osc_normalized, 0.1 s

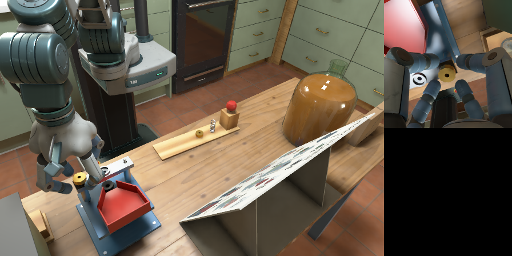R 530 -338 907, 0 0 -100, -93 -37 0, 40, tips 0 -30 157, 30 0 157, 0 29 157, -30 0 157. Base. Camera 931 -387 1354, -57 49 -66, 62 78 5

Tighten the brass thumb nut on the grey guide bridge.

[0.001, -0.003, 0.001, 0.000, 0.000, 0.342, 0.48, 0.000, 0.000, 0.000, 0.000, 0.000, 0.000, 0.000, 0.000, 0.000, 0.000, 0.000, 0.000, 0.000, 0.000, 0.000]
